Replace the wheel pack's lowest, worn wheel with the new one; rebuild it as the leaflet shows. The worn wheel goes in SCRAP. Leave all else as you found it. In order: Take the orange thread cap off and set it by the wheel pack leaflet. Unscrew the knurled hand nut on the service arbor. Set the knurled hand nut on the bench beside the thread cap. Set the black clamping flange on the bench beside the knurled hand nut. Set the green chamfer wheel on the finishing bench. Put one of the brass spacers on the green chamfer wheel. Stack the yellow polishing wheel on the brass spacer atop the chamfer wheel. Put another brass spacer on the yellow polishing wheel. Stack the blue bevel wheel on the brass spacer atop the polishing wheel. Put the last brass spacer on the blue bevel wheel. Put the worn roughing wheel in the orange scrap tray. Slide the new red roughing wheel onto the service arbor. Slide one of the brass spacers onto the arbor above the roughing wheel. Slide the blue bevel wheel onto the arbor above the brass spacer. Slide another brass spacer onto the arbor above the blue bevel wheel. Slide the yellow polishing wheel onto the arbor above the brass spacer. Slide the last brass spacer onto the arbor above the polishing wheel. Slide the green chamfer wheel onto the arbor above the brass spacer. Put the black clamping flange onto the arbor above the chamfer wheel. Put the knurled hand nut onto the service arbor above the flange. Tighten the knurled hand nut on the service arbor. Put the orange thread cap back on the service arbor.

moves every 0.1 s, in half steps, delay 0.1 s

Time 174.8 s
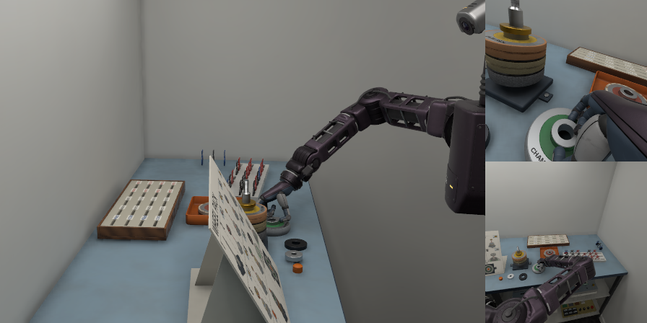C516 R523648621501588453400501501022t514515591i514563591m505537562r492534556l482533550e598577670

R501502498t500502500i501495500
Rt500502500i500501500
Rt499500499i500498499
R504502497t500506499i501493498m500500498r500500498l501500498e507512503
Rt500510497i502487495m500500497
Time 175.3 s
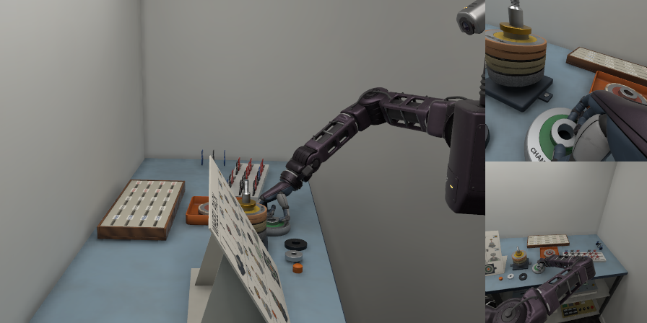C516 R523648621501588453400501501020t514516590i514561591m505537562r492534555l482533550e598577670

Rt500511497i502487495r500500497
Rt501513497i503485495m500500497l501500498
Rr500500498
Rm500500497r500500498l500500498
Rt500513496r500500498l500500498
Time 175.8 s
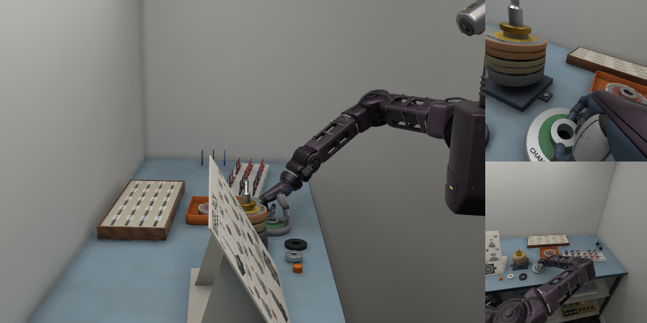C516 R523648621501588453400501501019t515517591i515560592m505537557r492533551l482533546e598578670

R502494496
R502482496m500500498r500500498l500500498
R502458496t500511497i501487495m500500498r500500498
R501428498t501512496i501486494m500500498l500501498
R501402498t502513495i501486493m500501498r500501499
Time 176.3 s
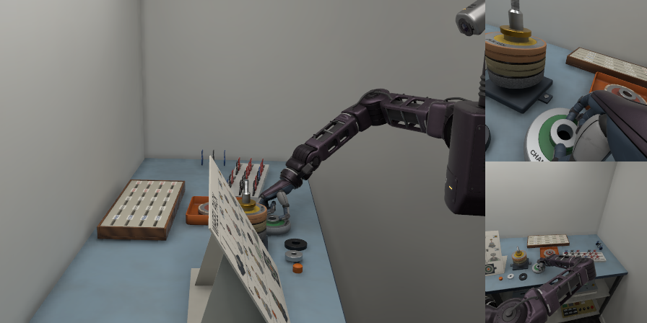C516 R523644621501588453400501501018t513517591i515560592m505537554r492533549l482533544e600576671

R504388497r500501499
R502382496l500501500e521456507
R500380496e518452504
R495384487500498500500e509456500
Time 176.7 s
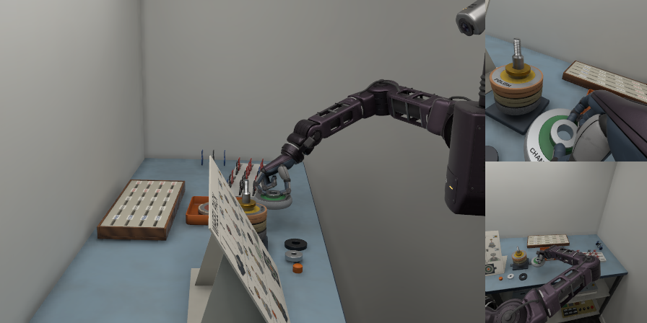C516 R523624621501588453400501501019t514517591i514560592m505538553r492534548l482534543e604567672

R490392473500494500500r499501499e494464493
R478406452500488500500e468462478
R464426430500482500500
R453454412500478500500
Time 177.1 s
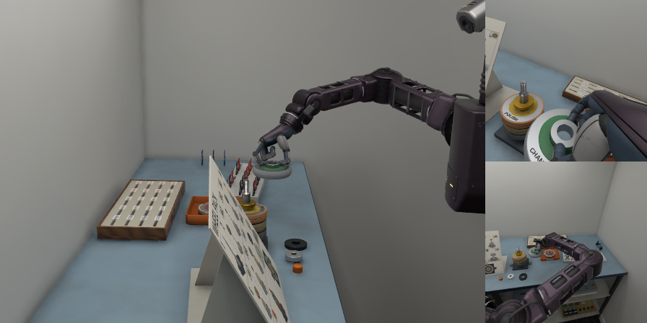C516 R521605616503588453400501496019t514517591i514560592m505538553r491535547l482535543e599560669

R449476401500476500500
R449490401500478500500
R453494407499478502500
R462496425499482502500e441502446
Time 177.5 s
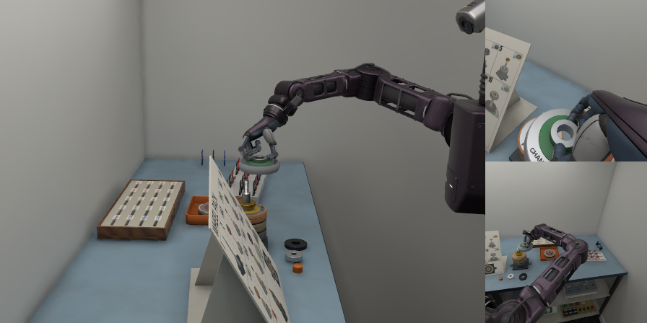C516 R511601598511588454402502480019t514517591i514560592m505538553r491535547l482535543e584560658

R474498446501488503500
R486498469501494503500
hold
R500496496
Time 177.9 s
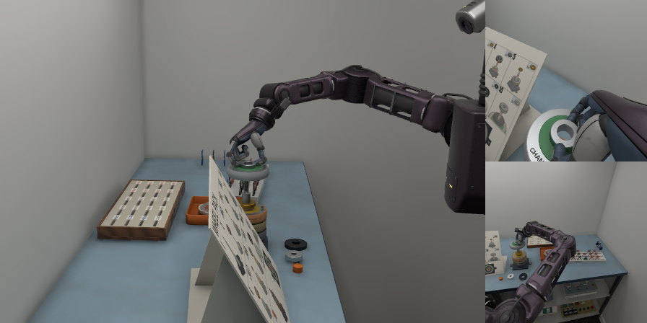C516 R506601589514588455404501473019t514517591i514560592m505538553r491535547l482535543e578560652

hold
hold
R502510496
R502524496
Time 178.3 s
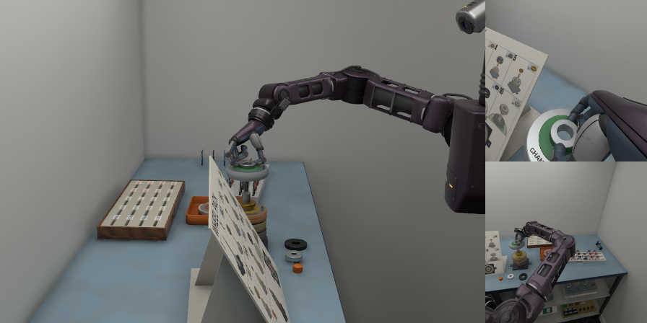C516 R506601589513588455404501473019t514517591i514560592m505538553r491535547l482535543e578560652

R503538499
R503542499
R503546499
R502544496
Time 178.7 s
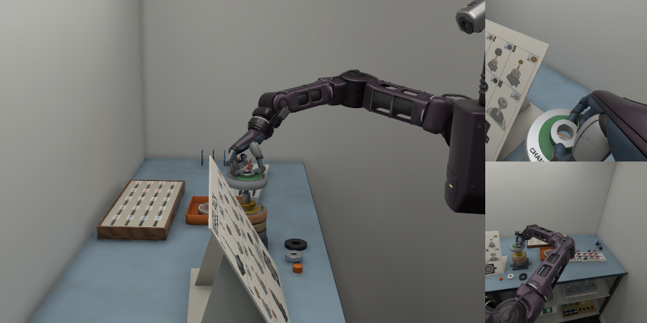C516 R506609589513588455404501473019t514517591i514560592m505538553r491535547l482535543e578565652

R503546499
R503544499
R503536499
R504528497t501510497i502489496r500501500e495506496
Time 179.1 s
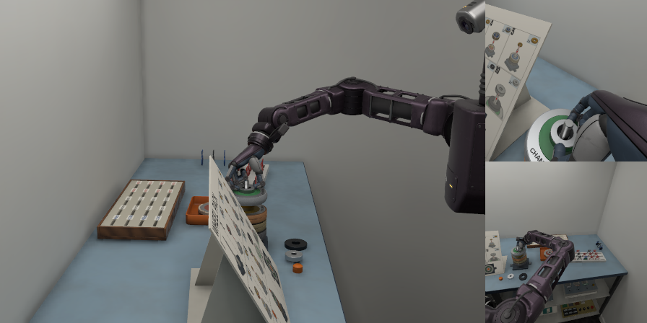C516 R506618589513588455404501473019t514517591i514560592m505538553r491535547l482535543e577569652

R504514497t500503499i501496499e495500496
Rt500499500i500501500r500499500
Rt499497500i499503500r500499500
R502496496t499494500i499505500
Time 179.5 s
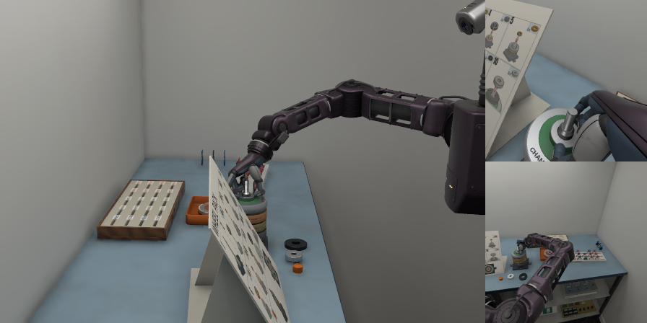C516 R506620589513588455404501473021t514516591i514561592m505538553r491535548l482535543e577569652

R502496496t499492500i499508499m500499504r500499502l500500501
Rt499496500i499506499m500500505r500499505l500498505
Ri500503499m500500505
Rm500500505l500500502
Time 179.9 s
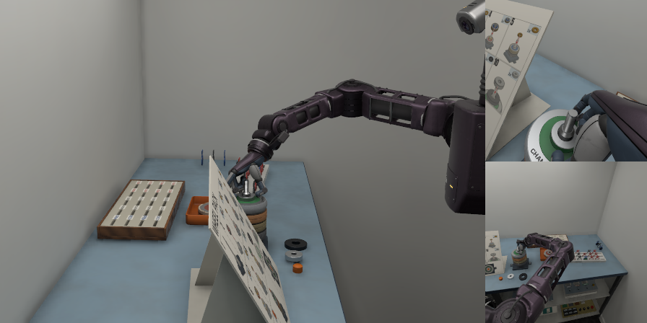C516 R506620589513588455404501473031t513509591i513569592m505537557r491534551l482533546e577569652

Rm500499504r500500502l501500501
R503490499m500499503l501500501
R501478498m500500502r500500502
R501454498m500500501r500500502l500500501
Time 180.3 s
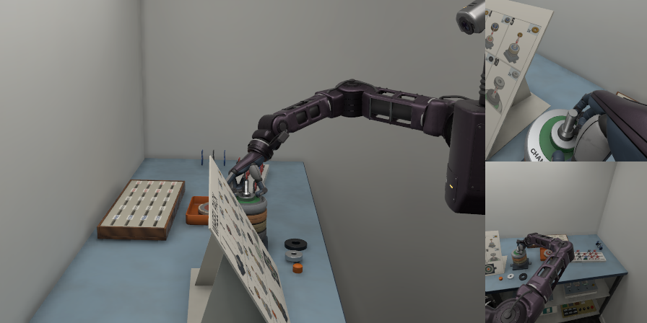C516 R506619589513588455404501473030t512510591i513569591m505536561r491534554l482533548e577568652

R502432496l500500501
R510418498503502499500t500499500l500500501
R520422500508504502500
R537442502516508503500t501497502i500503503
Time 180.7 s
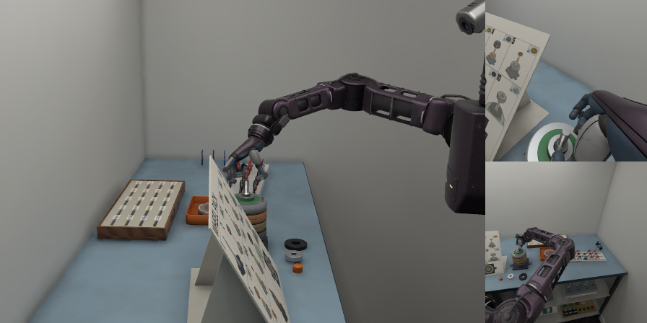C516 R506607589513589456404501474031t513509591i513569591m505537562r491533555l482533549e579561653

R557466507524512505500t500498502e536428512
R572486507530516503500t500496504i500504505
R581494507534518503500
R583502506536520504500t500496505i500504505
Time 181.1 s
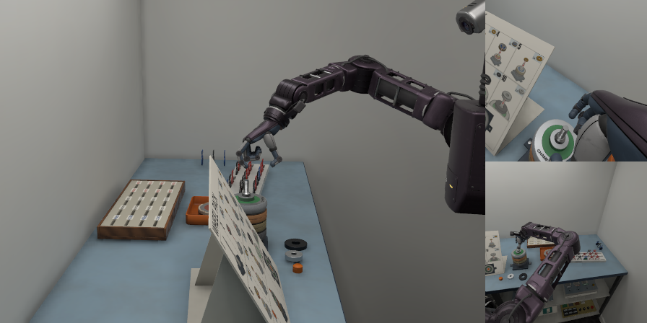C516 R517601591507595470402502482036t513506594i513573596m505537562r491534555l482533550e586548655

R583512508537520506500i500503503
R578532508535520505500t500497504i500503504
R569560508531518504500i500502502e492486485
R551588504523512502500e471514482
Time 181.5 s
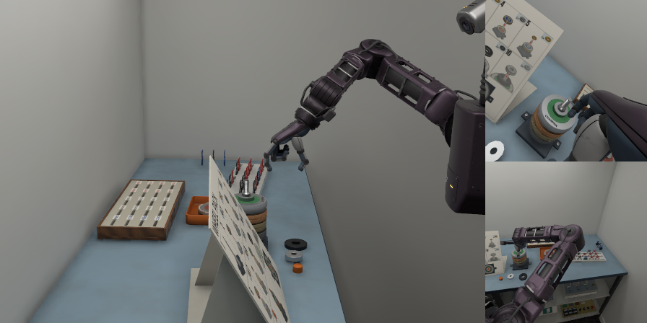C516 R533606594501600494400500497043t513501600i513578601m505537562r491534555l482533550e588542653

R529608500513506500500t500499501e459544488
R512614499e456566490
R503612499502502501500e459574494
R501592498e470570499
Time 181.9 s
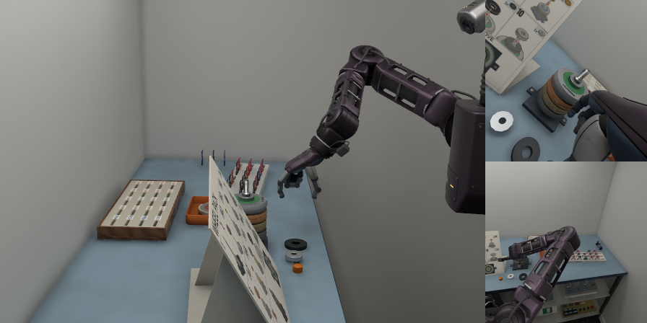C516 R537627595500600500400500500044t513501601i513578601m505537562r491534555l482533550e581552651

R504566497500500500500e482566505
R504536497e495548511
R503516499
R501504498
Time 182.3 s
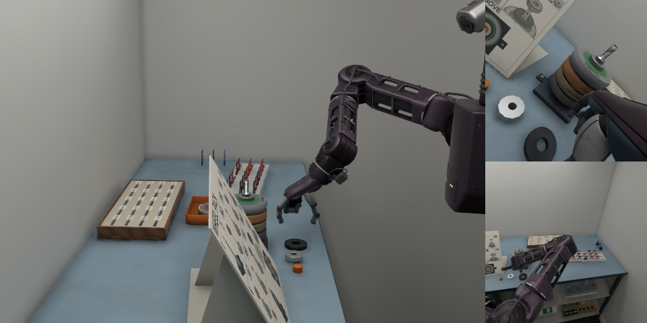C516 R537637595501600500400501500044t513501601i513578601m505537562r491534555l482533550e578561652

hold
hold
Rm500500501
Rt500497501i502503502m499501510
Rt500494503i504508504m499508527
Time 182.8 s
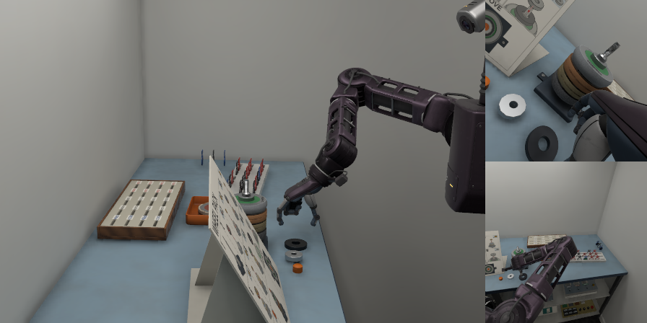C516 R537637595500600500400500500045t513500601i513579602m505536565r491534555l482533550e578562652

Rt501492503i505509503m499532539
Rt501492501i505503501m501550531
Rt500496500i504502500m501539515
Rt499497500m501524502
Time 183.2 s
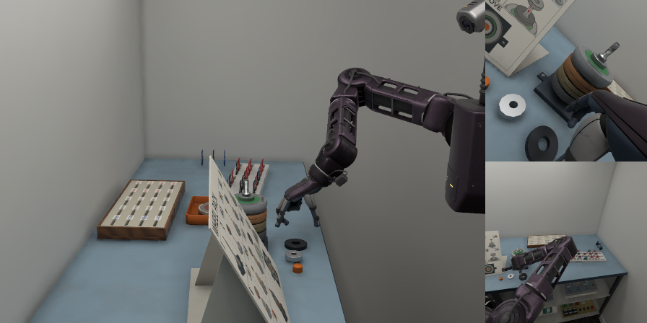C516 R537637595500600500400500500080t513491603i519587605m505580606r491534555l482533550e578562652

Rm500510500
Rt500499500m500505500
hold
R501502498t500507501i500495501m500496499
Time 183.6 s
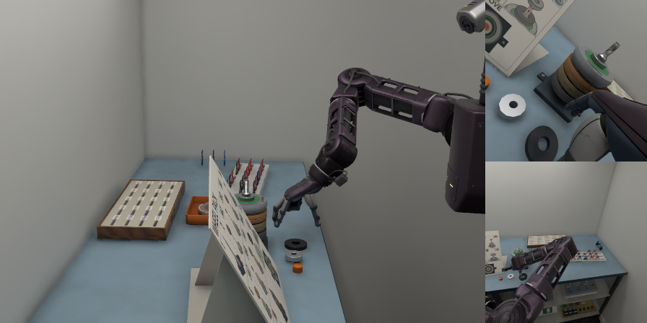C516 R537637595500600500400500500080t513489603i520589604m505589606r491534555l482533550e578562652

R501514498
R501528498t500508501i500494501m500490500
R502546496t500506500i500495500m500495500
R502554496i500496500m500495500
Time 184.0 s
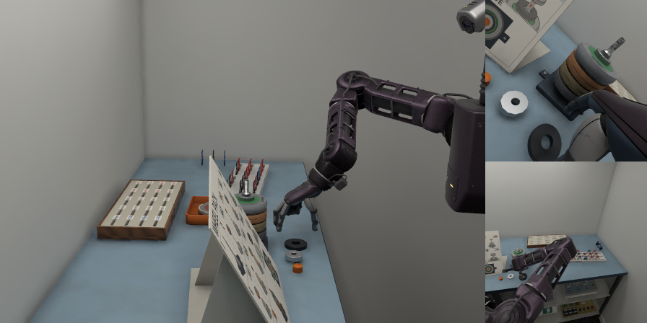C516 R537641595500600500400500500070t513498604i520581606m505581605r491534555l482533550e577565652

R504546497t500502500i500497500
R501530498t500506501m500496500
R501514498t500507500i500496500m500495500
R501508498t500505500m500495500
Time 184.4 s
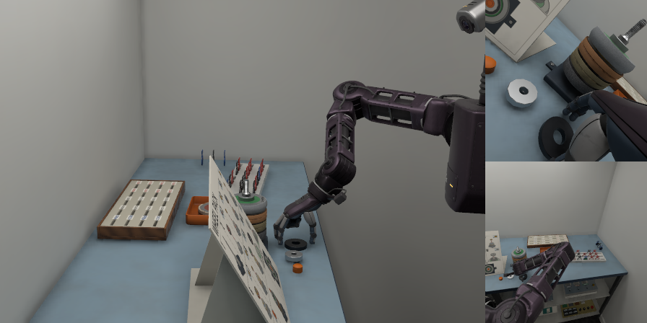C516 R537649594500600500400500500060t513504605i520578606m505577605r491534555l482533550e576571651

Rt500503500i500497500m500495500
Rt500504500i500496500m500495500
Rm500495500
Rt500499500i500496500m500498500
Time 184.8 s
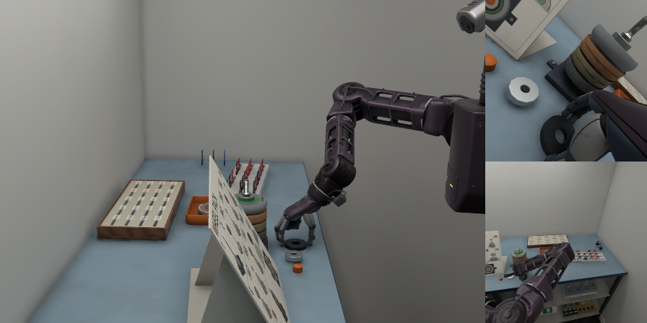C516 R537649595500600500400500500052t513508605i520573606m505572605r491534555l482533550e576571652

Ri500496500m501500500
Ri500496500
Ri500500499
Rt500507500i499498500m500496500
Rt501515499i499495500m499493499r500500498l500500498
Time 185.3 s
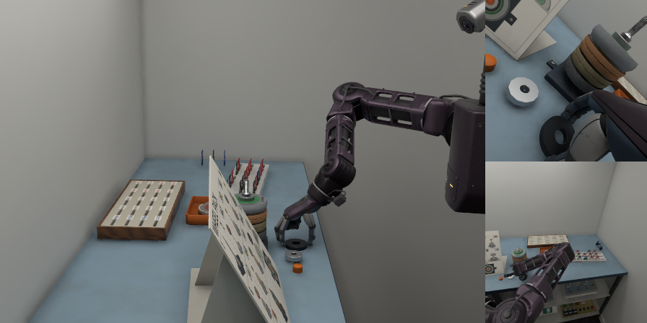C516 R537649595500600500400500500051t513507605i520571605m506571605r491534555l482533550e576571652

R503490499t501519498i499491500m499491499l501500498e501490498
R501476498m500491498r500500497e504480502
R501450498t501518498i499489499m500489498l501501498e506460501
R502422496r500500498e514442507
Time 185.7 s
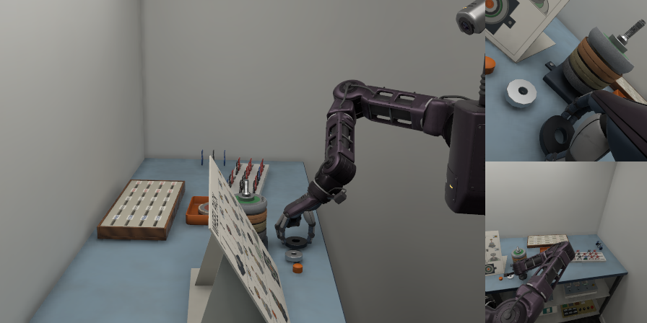C516 R537645595500600500400500500049t513509605i520570606m505570605r492533553l482533547e577568652

R504398497r500500498l500500498e523426508
R504384497t500519497r500500498l500500498e530422507
R499378497e535416505
R495378496500502500500m500491498r500500498l500500498e535420501
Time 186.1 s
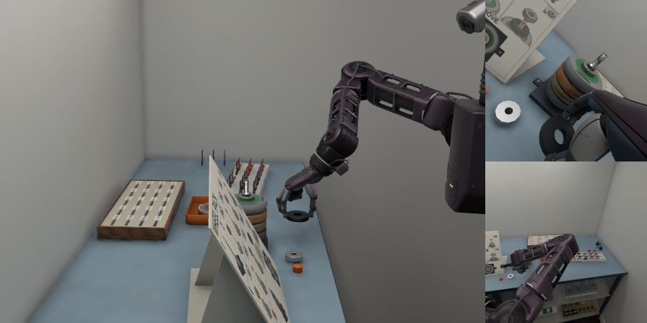C516 R537624595500600500400500500048t512508605i520569605m505569605r492533550l482534545e582553653

R481386493500506500500e527428490
R459396489502514501500
R430422485502522501500r500501499l500501499
R406450480500528500500
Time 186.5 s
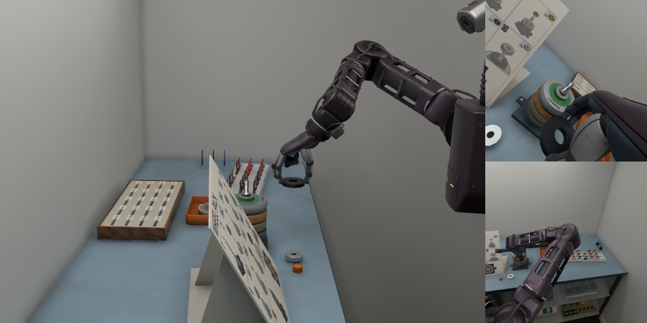C516 R530605593500600500400500509048t512508604i520569605m505569605r492534549l482534543e584541649

R395476480500532500500
R393492479500532500500e445506424
R413498484502528501500r500501499e454508432
R438500486501520503500e468508450
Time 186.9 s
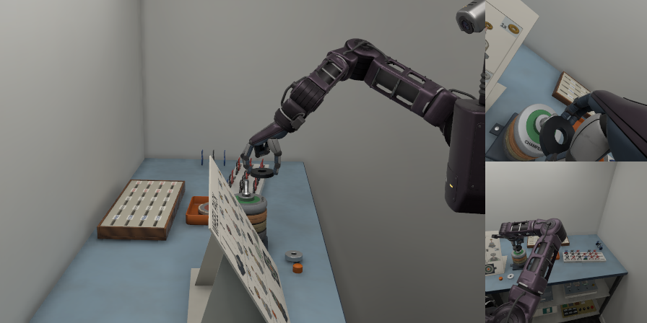C516 R510602590501600500404501528048t512508604i520569605m505569605r492534548l482535543e574542635

R466500493
hold
hold
hold
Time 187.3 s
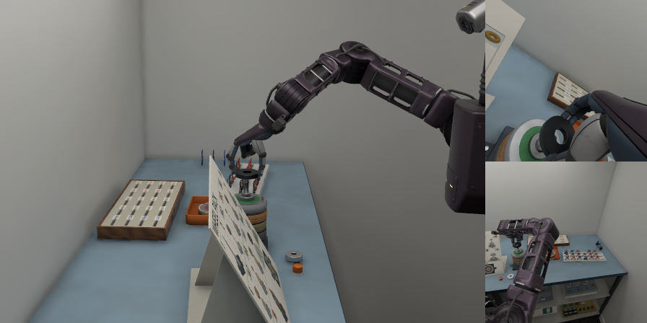C516 R506602589500600500405500532048t512508604i520569605m505569605r492535547l482535543e572543632

hold
R500508496
R500518496500502500500
R502528496
R501534498
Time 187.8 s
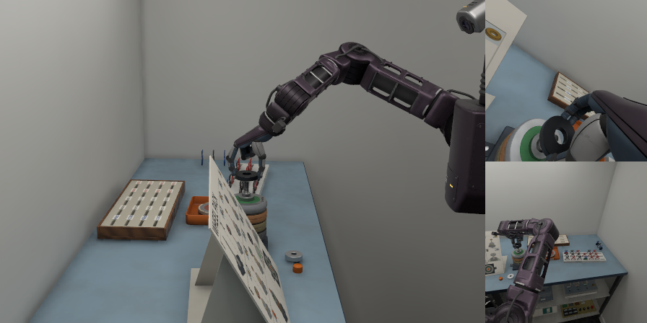C516 R505605589500600500406500533048t512508604i520569605m505569605r492535547l482535543e571545632

R501538498
R503536499
R504528497
R504520497t500514499i500493500m501493499r500501500
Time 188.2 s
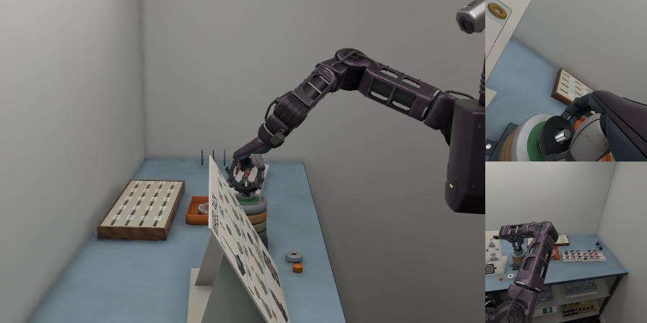C516 R505613589500600500406500533048t512508604i520569605m505569605r492535547l482535543e569548632

R502510496t500505500i500498500m500498500
R501504498t500499500i500501500m500501500r500499500
Rt500497500i500503500m499503500r500499500
Rt500495500i500505500m500505500
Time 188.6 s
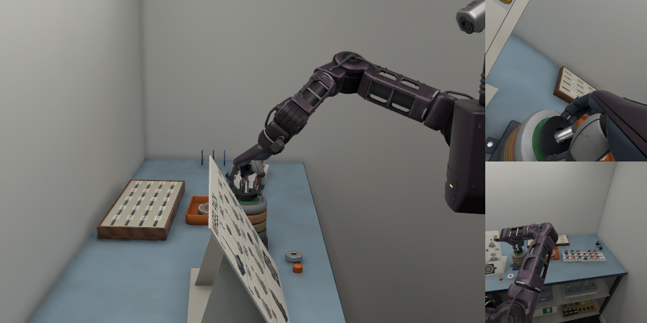C516 R505614589500600500406500533052t512506605i520571606m505571605r492535547l482535543e569549632

Rt500492500i500508500m500508500r500500503l500500502
Rt500495500i500506500m500506500r500499503l500499503
Rr500499506l500498505
Rl500499503
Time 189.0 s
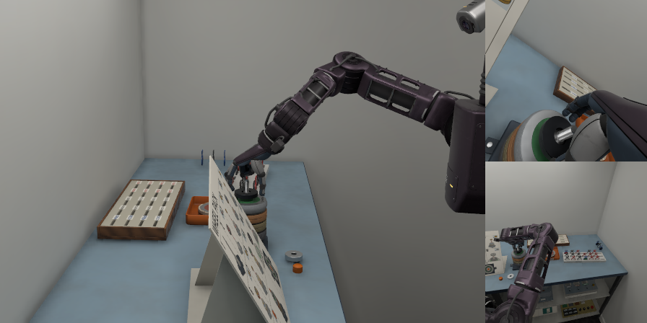C516 R505614589500600500406500533066t512500605i520578606m505578606r492534551l482533546e569549632

Rm501500500l500500503
R504492497r500500502l501500502
R504478497t501501500l501500502e505484498
R504454497e512472499
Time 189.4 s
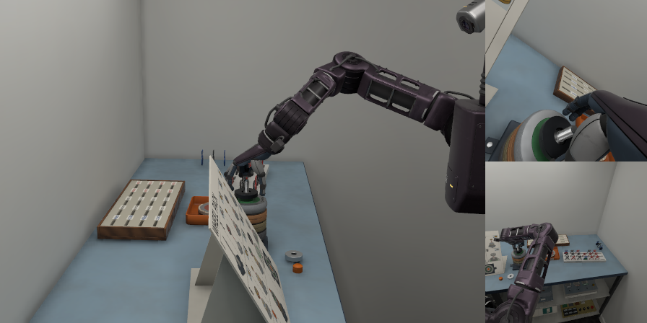C516 R506614589500600500406500533066t512500605i520578606m506578605r492534555l482533549e569548632

R504430495e516462499
R517426488500496500500t500502500m500499500e521460503
R538440480500494500500t500508500i500497500m500496499r500500499l500500499
R564466466500490500500t500504500m500495500r500500501l500499500
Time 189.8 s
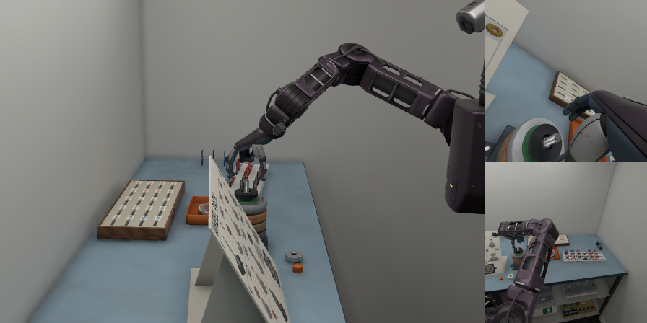C516 R507602588500600500405500532064t513502605i520578606m506578605r492534555l482533550e573541632

R588484453500486500500i500497500e523466507
R601506445501482498500t500502500i500497500m500495501l500500501e520466496
R602526446501482498500i500497500m500496500e511476490
R585556456501486498500t500503500i500497500e493500486
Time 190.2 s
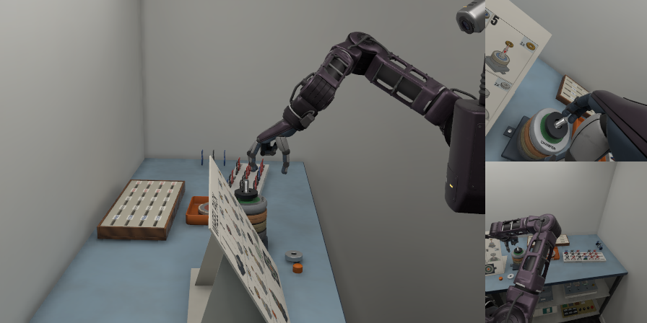C516 R523600580500600500403500523054t513506605i520574606m506572606r492534556l482533550e577535632

R559586468500490500500i500496500e475528484
R533610480t500501500i500501500m500499500e460552481
R516620490t500506500i500499500m500496500r500500499l500500499e457568484
R505618494t500501500i500498500m500499500l501500500e458576485
